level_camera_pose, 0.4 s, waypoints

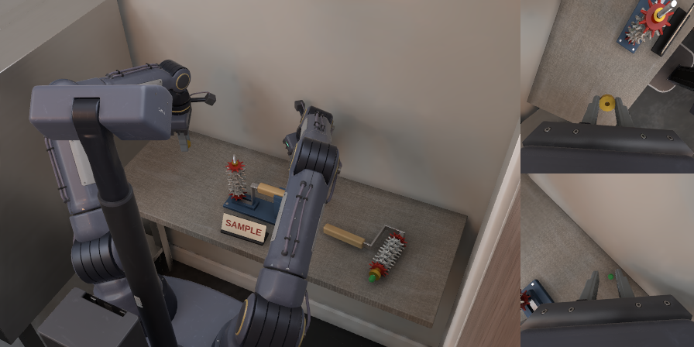R 61 1102 1232, -20 87 46, 92 0 40, 30. L -256 1010 1182, 0 100 0, -2 0 -100, 27. Base. Camera 1192, -3 69 72, 100 4 0
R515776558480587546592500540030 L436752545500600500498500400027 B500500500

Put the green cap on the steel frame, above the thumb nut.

R517784559481587546593500538030 L470740529500600500523500403000
